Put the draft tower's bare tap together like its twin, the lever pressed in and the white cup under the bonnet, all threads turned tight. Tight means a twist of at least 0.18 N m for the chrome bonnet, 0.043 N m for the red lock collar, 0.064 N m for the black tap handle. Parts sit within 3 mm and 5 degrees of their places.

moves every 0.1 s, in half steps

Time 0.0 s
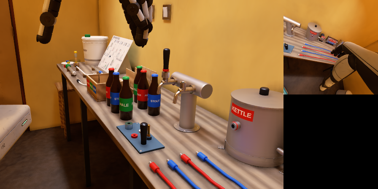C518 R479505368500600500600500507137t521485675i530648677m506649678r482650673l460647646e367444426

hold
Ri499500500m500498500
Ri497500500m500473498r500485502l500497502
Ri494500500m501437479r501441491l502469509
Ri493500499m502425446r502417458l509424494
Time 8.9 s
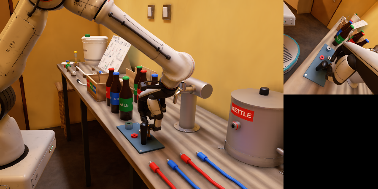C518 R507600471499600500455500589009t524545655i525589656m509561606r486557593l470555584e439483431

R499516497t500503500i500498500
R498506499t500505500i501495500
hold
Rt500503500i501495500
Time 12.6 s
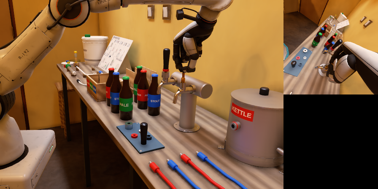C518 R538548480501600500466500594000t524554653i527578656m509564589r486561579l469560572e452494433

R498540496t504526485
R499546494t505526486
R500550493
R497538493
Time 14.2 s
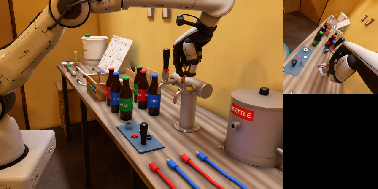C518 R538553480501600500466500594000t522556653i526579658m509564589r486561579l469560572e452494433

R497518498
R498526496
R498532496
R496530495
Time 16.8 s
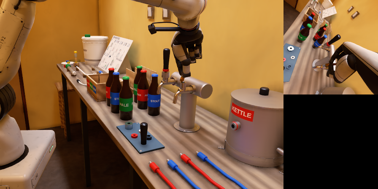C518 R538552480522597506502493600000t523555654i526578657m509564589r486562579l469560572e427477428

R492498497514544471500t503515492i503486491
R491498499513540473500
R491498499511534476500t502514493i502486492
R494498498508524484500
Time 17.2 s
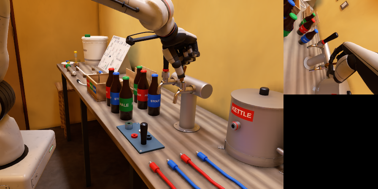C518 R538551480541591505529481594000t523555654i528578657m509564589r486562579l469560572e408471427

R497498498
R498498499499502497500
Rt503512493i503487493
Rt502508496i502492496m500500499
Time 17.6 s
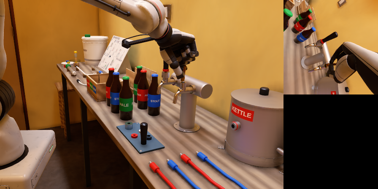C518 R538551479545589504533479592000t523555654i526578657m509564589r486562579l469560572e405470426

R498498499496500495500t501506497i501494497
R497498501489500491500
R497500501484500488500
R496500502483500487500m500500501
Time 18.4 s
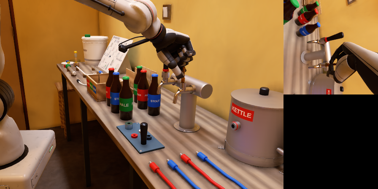C518 R538552480554584492531489594000t523555654i526578657m509564589r486562579l469560572e402470426

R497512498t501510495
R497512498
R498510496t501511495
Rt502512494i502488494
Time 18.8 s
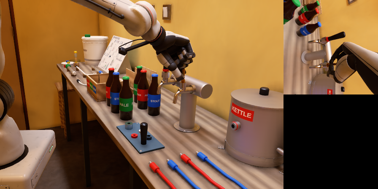C518 R538554480554584493531488594000t522555654i526578658m509564589r486562579l469560572e402470427

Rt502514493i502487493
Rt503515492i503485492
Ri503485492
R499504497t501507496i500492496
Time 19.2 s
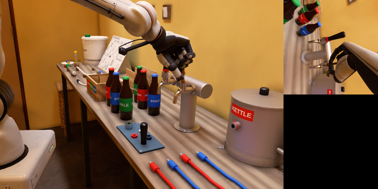C518 R538554480554584493531488594000t523556654i529578658m509564589r486562579l469560572e402470427

R497500498t499499500i497500500
R497496498i498501500
R498492499t500498500i499502500
R498490499t500497500i499503500
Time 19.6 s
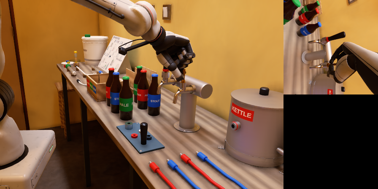C518 R538554480554584493531488594000t522555654i526580658m509564589r486562579l469560572e402470427

R498484499t500496500i500503500
R498480499501500503500t501496500i500504500m500500501r500500501l500500501
R498478499502500508500t501492500i499508499m500499507r500499502l500499502
R502480497503498518500t502494500i499506499m500497510r500497508l501497507
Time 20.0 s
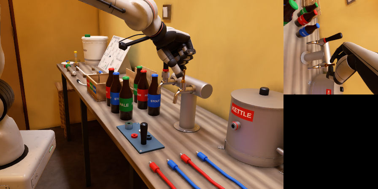C518 R538550480552585493531489594005t522549654i525585658m509564592r486561580l468559573e402470426

R508488495502498530500m500498511r500496510l502497509
R512494496503498540500m499500508r500499506l501499505
R511498498506498546500m500500503r500501504l500500502
R509498496507498545500m500500503r500500503l500500502
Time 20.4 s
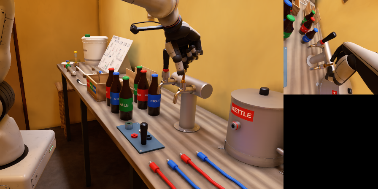C518 R538549480526596497532495595010t524545654i525589657m509562603r486559589l469557581e416473429

R508498495505498541500
R505500496503498533500r500499502l501500502
R501500498503500521500r500499502l501499502
R498498499502500511500
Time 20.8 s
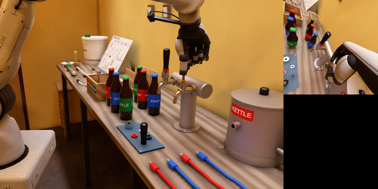C518 R539550480502600500531500595009t524545654i525589657m509561605r486558593l470556584e430478430

hold
hold
hold
R498504499
R499508502t500502501i500496500
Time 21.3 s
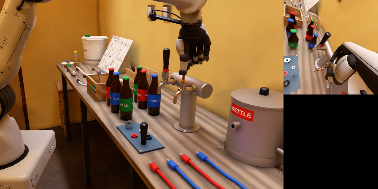C518 R538550480500600500531500595009t524545654i525589657m509561605r486557594l470555584e431479430

Rt501504501i501494500
Rt501504500i501494499
Rt500504500i501494500
Ri501495500
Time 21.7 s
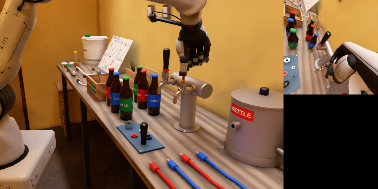C518 R539551480500600500531500595003t525549655i526583657m509561605r486557594l470555584e431479430

Rt500503500i501495500
Rt500504500i500494500
Rt500504500i499499500
Rt501507496i501493495m500500499r500500498l500500499
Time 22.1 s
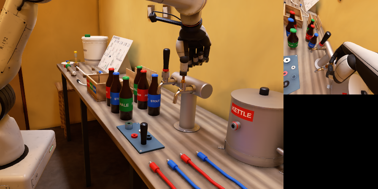C518 R539551480500600500531500595000t524552656i526578658m509561605r486557594l470555584e431479430

Rt502514491i503485490m500500496r500500496l500500496
Rt503520488i505479486m500500495r500500496l501501496
Ri504481488m500500495r500500496l501501496
Rt503520490i505480488m500500495r500500496l501501496
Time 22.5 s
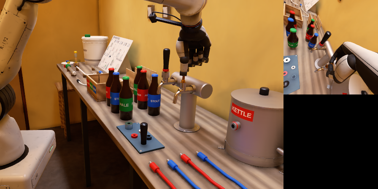C518 R539551480500600500531500595000t525554654i526577656m509562600r486557589l470556580e431479430

R498500496t503524487i505476485m500500496r500500496
R497508498t504525486i506475484m500500496r500501496l500501497
R497516498i506474483m500500496r499501496l500501497
R497522498m500500496r499501496l500501497
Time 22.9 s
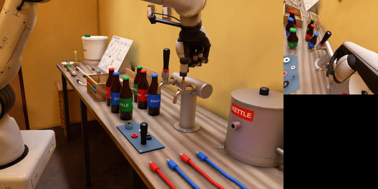C518 R539552480501600501531499595000t524554654i526577656m510562594r486558584l470558575e431479430

R497524498m500501496l500501497
R495530497r500502498l500501498
R495530497t504526486m500502498r500502498
hold
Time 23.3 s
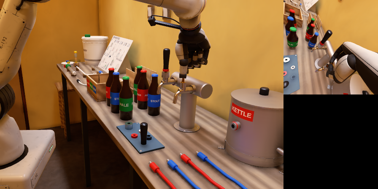C518 R538554480501600501531499595000t524554653i526577656m510563590r486559580l469559573e431479430

Rr499502499
hold
R497514498
R497502498
R497496498
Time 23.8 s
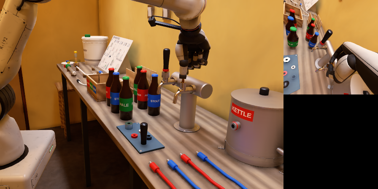C518 R538554480501600501531499595000t524554654i526577657m510564589r485561580l469559572e431479430

hold
Rt503522488i505478486m500500499r500501499l500501499
Rt503518490i504481488m500501497r500501497l500501498
Rt502514493i503485491r500501497l500501498
Rt501507497i502492496m500500499r500500499l500500499
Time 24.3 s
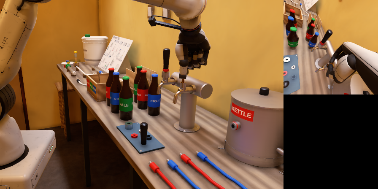C518 R538554480500600501531499595000t524554654i526577657m510565587r486562577l468560570e431479430

Rt500501500i500499500m500499502r500500502l500499502
Rt500499500i500501500
Rt500499500i499501500r500500501
R498486499498504499500t500498499i500501499l501500500
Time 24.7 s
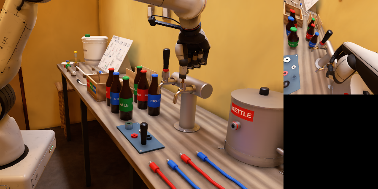C518 R538553480500600500531500595000t524551655i526579657m510564589r486561580l468559572e431479430

R497462498499512497500t500498499i500502499
R474460500499522494500t500491500i499510499m500499506r500497504l502498503
R438484504497530493500t501493501i499511500m499499508r500498504l501499504
R410508507497536493500t500496500i499506500m499499508r500497509l501498508
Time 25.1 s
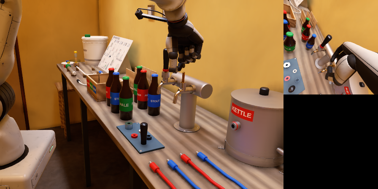C518 R530549481503600498549500587011t525544655i525590656m509563596r486559584l469558576e419474429

R398520508497536493500m500500508r500499506l500499505
R395528509494536494500m500499508
R406534507494536494500m500500503r500500503l500500502
R423538506495534497500t500500501m500500503l501500502
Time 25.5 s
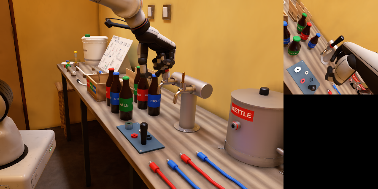C518 R509555482507600494571499570011t524544654i525590656m509562603r486558590l469557581e392469424

R440548505495532497500r500500503l501500502
R458556502495528497500r500500503l501500502
R473560502494526498500
R486562503496526500500l500499502
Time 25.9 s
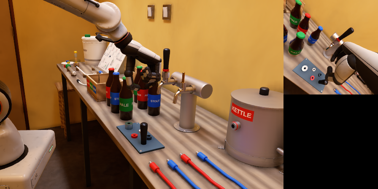C518 R501568483507599489585500553011t524544655i525590656m509562605r486558593l470556583e385469421

R493566503497526498500
R497568501497524498500
R500568500495524497500l501500500
R500574500495526497500
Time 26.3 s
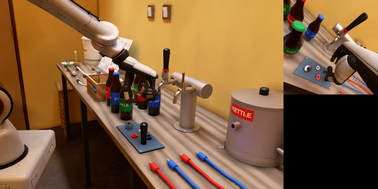C518 R500583483506599484593500537011t524544655i525590656m509562605r486558594l470556584e391469424

R500580500495528497500
R501580498495528497500
R501570498497524498500
R503548499497518498500
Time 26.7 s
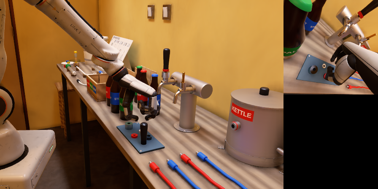C518 R500600483503598481598500519011t524544655i525590656m509562605r486558594l470556584e403470433

R501522498
hold
R499498497
hold
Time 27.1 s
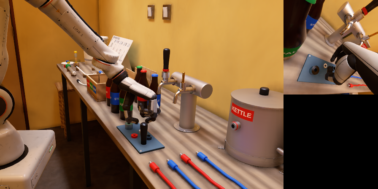C518 R500601483504598480599500516011t524544655i525590656m509562605r486558594l470556584e405471435

R498506499500502500500
R498524499
R498540499
R498536499
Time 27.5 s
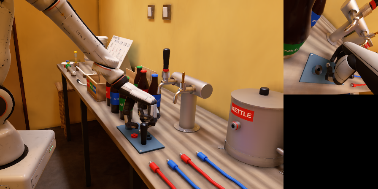C518 R500608483503598479599500515011t524544655i525590656m509562605r486558594l470556584e408472438

R498524499t500504500i500496500
Rt500505500i500495500
Ri500495500
Rt500503500i500495500
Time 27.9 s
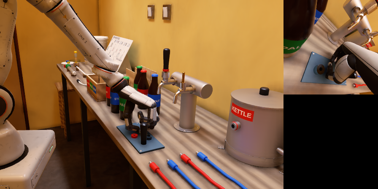C518 R500610484503598479599500516004t524548655i525585657m509562605r486558594l470556584e410472440

R499498497i500495500
Rt500498500i500499500
Rt501501498i501498498m500500499r500500499l500500499
Rt501503498i501497498m500500495r500500496l500500496
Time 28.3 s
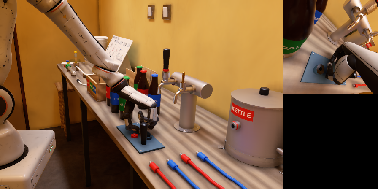C518 R500610483503598479599500516003t524548655i526583656m509562604r486558593l470556584e410472439

Rl501500496
R498490499t500504499i500496499m500500495r500500496l501501496
R498462499m500500496r500500496l501501497
R501428498m500500496r500500496l500501497
